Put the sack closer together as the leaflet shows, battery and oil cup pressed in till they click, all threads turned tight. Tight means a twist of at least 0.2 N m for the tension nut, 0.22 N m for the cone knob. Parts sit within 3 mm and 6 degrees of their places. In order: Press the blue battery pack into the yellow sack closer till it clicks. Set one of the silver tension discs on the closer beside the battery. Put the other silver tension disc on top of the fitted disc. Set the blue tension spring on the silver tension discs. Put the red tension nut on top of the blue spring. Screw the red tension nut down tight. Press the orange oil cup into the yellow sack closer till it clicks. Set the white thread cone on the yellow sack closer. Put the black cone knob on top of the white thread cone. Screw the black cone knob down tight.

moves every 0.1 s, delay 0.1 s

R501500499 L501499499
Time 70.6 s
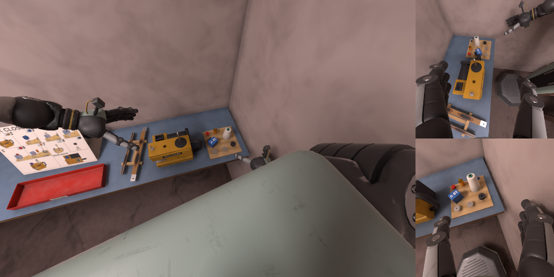C558 R554665329487566574599512506126t500425645i523574647m500574647r477574647e568604199 L430605326569568526532504405126t500576645i523426647m500426647r477426647e360566237

B500503498
B502511494
B504523488
B506534483
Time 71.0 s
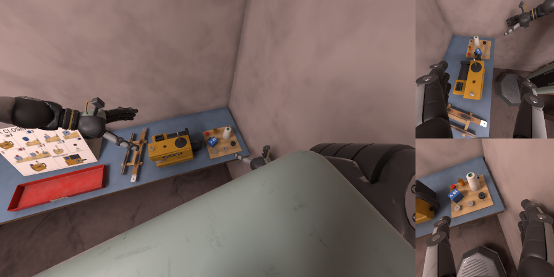C558 R553665328487566574599512506126t500425645i523574647m500574647r477574647e568604199 L429605326568568526532504405126t500576645i523426647m500426647r477426647e359566236

B507543478
B509550475
B510556471
B511558469
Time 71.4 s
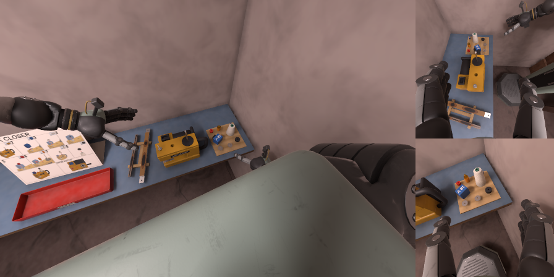C558 R554665329487566574599512506126t500425645i523574647m500574647r477574647e571604201 L430605326569568526532504405126t500576645i523426647m500426647r477426647e363566236

B511560468
B511560469
B510556471
B509551473
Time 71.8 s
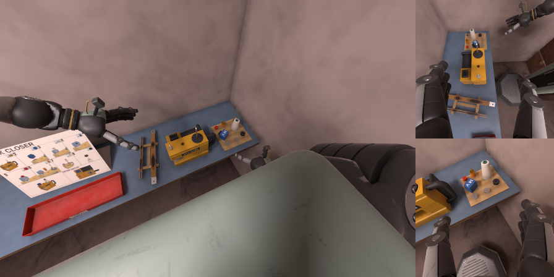C558 R554665329488566574599512506126t500425645i523574647m500574647r477574647e572604201 L430605326569568526532504405126t500576645i523426647m500426647r477426647e363566236

B508545476
B507537481
B505526486
B502515492
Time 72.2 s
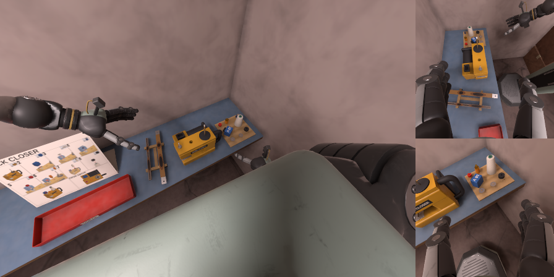C558 R555665329488566574599512506126t500425645i523574647m500574647r477574647e572604200 L431605326569568526532504405126t500576645i523426647m500426647r477426647e363566237

hold
hold
hold
hold
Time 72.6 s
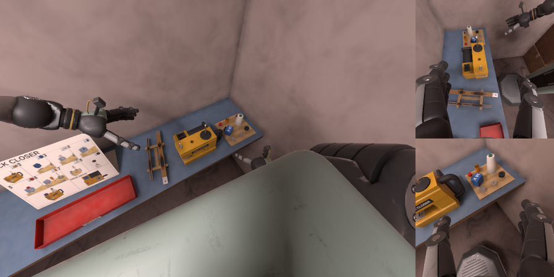C558 R555665329488566574599512506126t500425645i523574647m500574647r477574647e569604199 L431605326569568526532504405126t500576645i523426647m500426647r477426647e360566237

hold
hold
hold
hold
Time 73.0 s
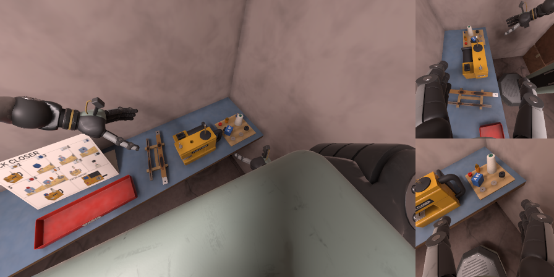C558 R554665329488566574599512506126t500425645i523574647m500574647r477574647e569604199 L430605326569568526532504405126t500576645i523426647m500426647r477426647e360566237

hold
hold
R499504505499499498500t500502500i500498500m500498500r500498500 L503499500504499500500t500497500i500503500m500503500r500503500
R497509513498497495500t500506500i500494500m500494500r500494500 L504499500509498499500t500494500i500506500m500506500r500506500
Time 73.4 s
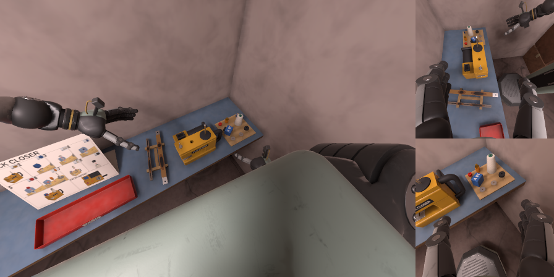C558 R554665329488566574599511506126t500425645i523574647m500574647r477574647e568604199 L430605326569568527532505405126t500576645i523426647m500426647r477426647e360566237

R495513522496495491500t500509500i500491500m500491500r500491500 L506499500515497499500t500491500i500509500m500509500r500509500
R493516530493493488500t500510500i500490500m500490500r500490500 L509498500520495499500t500490500i500510500m500510500r500510500
R491518541489489485500t500510500i500490500m500490500r500490500 L511498500526493499500t500490500i500510500m500510500r500510500
R490518550486485482500t500508500i500490500m500490500r500490500 L512497500529492500500t500492500i500510500m500510500r500510500
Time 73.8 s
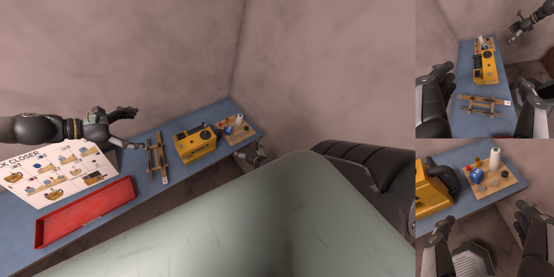C558 R551672340491574567599497516111t500435646i523563647m500563647r477563647e568615210 L433605327567557547538528412110t500565645i523437647m500437647r477437647e359570226

R489514552485482483500t500506499i500489499m500489499r500489499 L511496500526492501500t500494500i500511500m500511500r500511500
R489510551484481486500t500506499i500489499m500489499r500489499 L509496500522492501500t500494500i500511500m500511500r500511500
R491508547485481489500t500506500i500489500m500489500r500489500 L507498500515494501500t500494500i500511500m500511500r500511500
R489507544485481492500t500508499i500495500m500495500r500495500 L505499500510496500500t500492499i500511500m500511500r500511500
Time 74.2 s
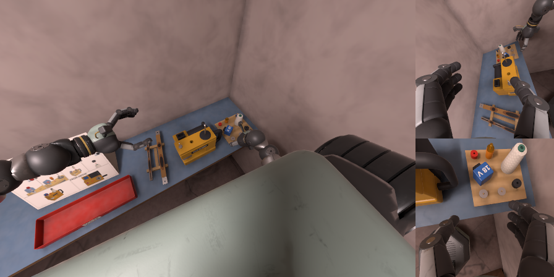C558 R546678362495588547588482544090t500442645i523550646m500550646r477550646e567633245 L437603328559537572546557432090t500558646i523450647m500450647r477450647e359573210

R487506542485480494500t500509499i500496500m500496500r500496500e441505577 L503498499506498500500t500492499i500504500m500504500r500504500
R484506547486477497500t500509500e455494580 L501499498503499500500t500491500i500505500m500505500r500505500
R483507548487477499500t500505501i500495500m500495500r500495500 Lt500491500
R486505543489481500500t500498500i500499500m500499500r500499500 L503499499t500499500i500502500m500502500r500502500
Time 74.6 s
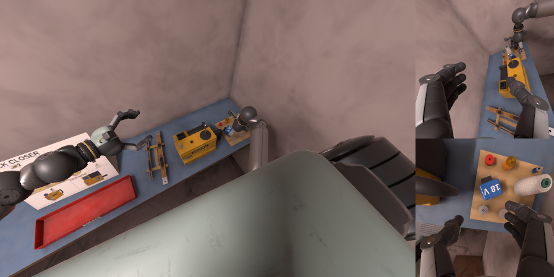C558 R540682382490597524567489574076t500451645i523545646m500545646r477545646e545636279 L438603328557532576548562438074t500549645i523458647m500458647r477458647e361574207

R490505533492486501500t500501500 Lt500487499i500509499m500509499r500509499
R494506521495490501500t500502499i500499500m500499500r500499500 Lt500500499i500501500m500501500r500501500
R497508510497494501500t500518499i500492500m500492500r500492500 Lt500498500
R499510503499497501500t500502500i500501500m500501500r500501500 Lt500499500i500498500m500498500r500498500
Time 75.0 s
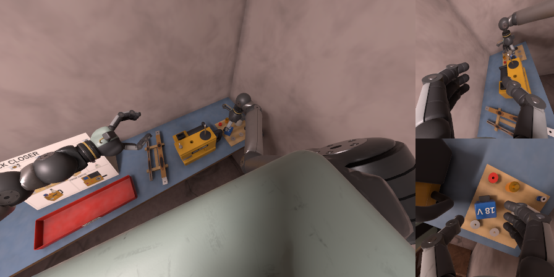C558 R535686393485598509550499586073t500452645i523543646m500543646r477543646e543629302 L438603327557532576548562438063t500543645i523462647m500462647r477462647e360574206

R499510500500498500500t500499500 Lt500498500i500498500m500498500r500498500
R501506499t500495500 Li500499500m500499500r500499500
Ri500502500m500502500r500502500
R500500499
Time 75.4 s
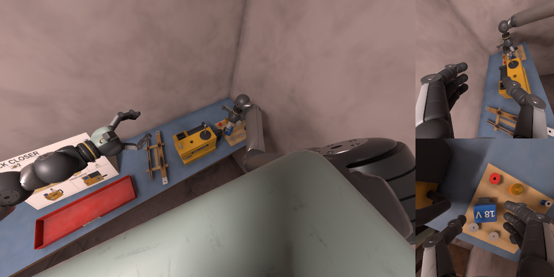C558 R535689395485599508548500588071t500455645i523544646m500544646r477544646e546628305 L438603327557532576548562438064t500542645i523460647m500460647r477460647e360574206

hold
hold
hold
R501499499
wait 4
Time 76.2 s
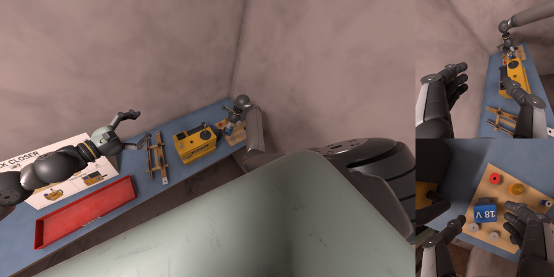C558 R535689394485599509548500588071t500455645i523544646m500544646r477544646e546628304 L438603327557532576548562438064t500542645i523460647m500460647r477460647e360574206

hold
R501498498 L501499498
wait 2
L501499499
hold
R501500500
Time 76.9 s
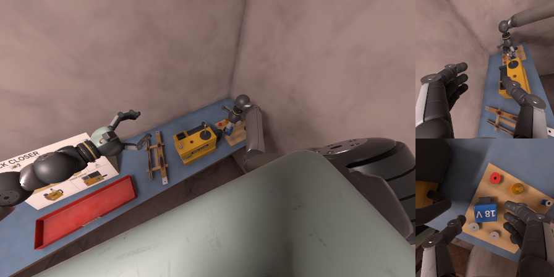C558 R535689394485598509548500588071t500455645i523544646m500544646r477544646e546628304 L438603327557532576548562438064t500542645i523460647m500460647r477460647e360574206

R501503500
R502508499
R503515498499500500500
R503518499
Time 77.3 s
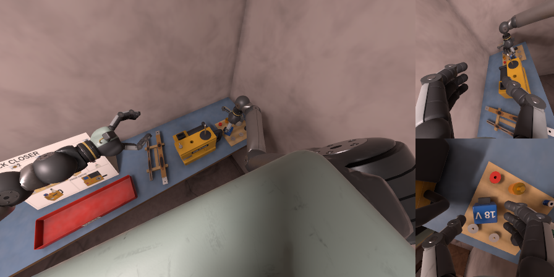C558 R535692394485599508548500588071t500455645i523544646m500544646r477544646e547628304 L438603327557532576548562438064t500542645i523460647m500460647r477460647e360574206

R503519500
R502518499
R501513499
R500508499
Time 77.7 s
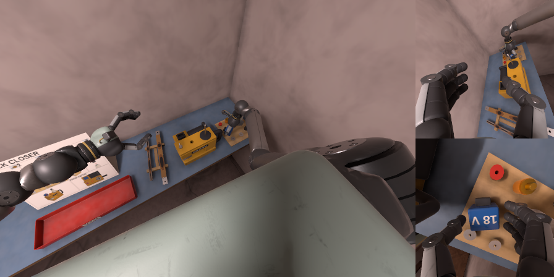C558 R536700394485599507548501588071t500455645i523544646m500544646r477544646e551628305 L438603327557532576548562438064t500542645i523460647m500460647r477460647e360574206

hold
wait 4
Rt500503500i500497500m500497500r500497500
Rt500505500i500495500m500495500r500495500
Rt500505500i500495500m500495500r500495500
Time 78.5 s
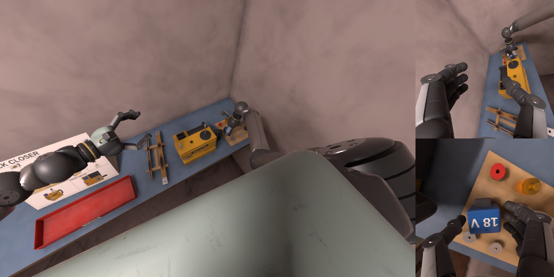C558 R536702394485599508548500588071t500455645i523543646m500543646r477543646e552628305 L438603327557532576548562438064t500542645i523460647m500460647r477460647e360574206

Rt500505500i500495500m500495500r500495500
Rt500505500i500495500m500495500r500495500
Rt500505500i500495500m500495500r500495500
Rt500505500i500495500m500495500r500495500
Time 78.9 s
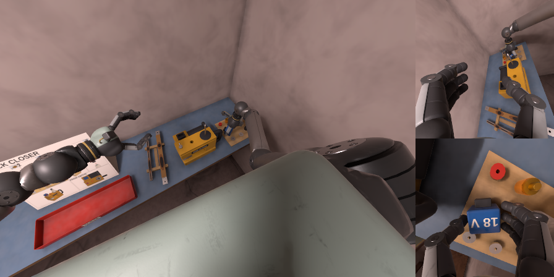C558 R536702394485599508548500588060t500461645i523538646m500538646r477538646e552628305 L438603327557532576548562438064t500542645i523460647m500460647r477460647e360574206

Rt500505500i500495500m500495500r500495500
Rt500499500i500495500m500495500r500495500
Rt500512498i500495499m500495499r500495499
Rt500530491i500486497m500486497r500486497
Rt500545480i500478494m500478494r500478494
Rt500545479i500477494m500477494r500477494
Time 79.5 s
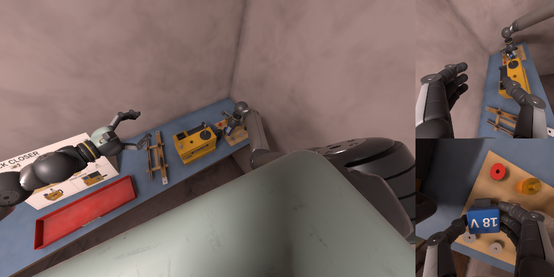C558 R536702394485599508548500588051t500464645i523532646m500533646r477533646e552628305 L438603327557532576548562438064t500542645i523460647m500460647r477460647e360574206

Rt500545479i500475493m500474493r500475493
R501497499i500474493r500474493
R501491499
R500481499501500501500
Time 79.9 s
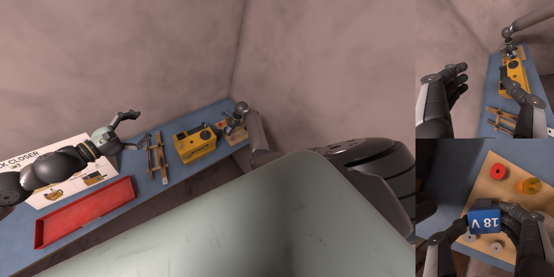C558 R536701394485599508548501588049t500466644i523533646m500533646r477533646e552628305 L438603327557532576548562438064t500542645i523460647m500460647r477460647e360574206

R500470499503497501500
R499463498507493501500
R500460497513489502500
R500460496517486501500
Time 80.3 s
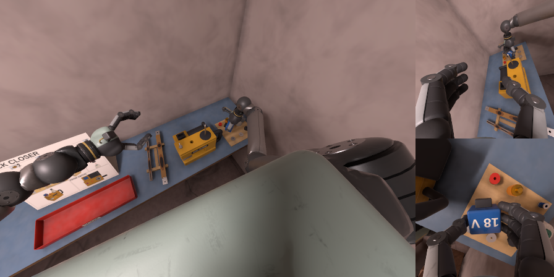C558 R535688394483597515542494591049t500466644i523533646m500533646r477533646e547629302 L438603327557532576548562438064t500542645i523460647m500460647r477460647e360574206

R498461495518484499500e490506484
R496462495519483498500
R495465495520484497500
R493467493520484495500
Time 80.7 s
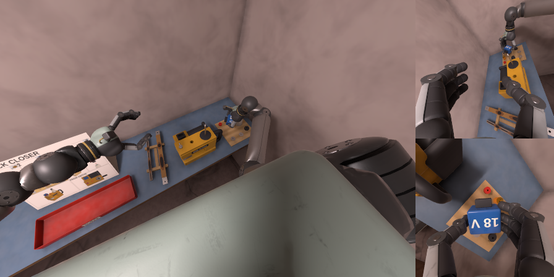C558 R534671393478590537519467592049t500466644i523533646m500533646r477533646e542632294 L438603327557532576548562438064t500542645i523460647m500460647r477460647e360574206

R491468492520484493500
R490469492519485492500
R488472491519486491500
R485474490520486490500
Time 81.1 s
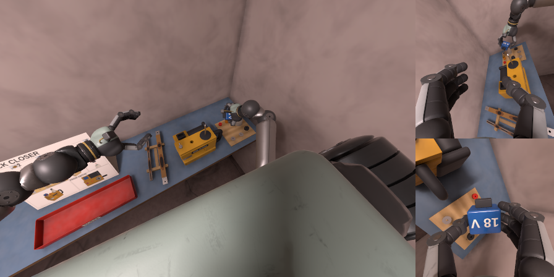C558 R530657391476578557493440580049t500466644i523533646m500533646r477533646e552636281 L438603327557532576548562438064t500542645i523460647m500460647r477460647e360574206

R484476489520487489500
R482478488520487487500
R482481487519488487500e540489484
R482482488519489486500e526491489
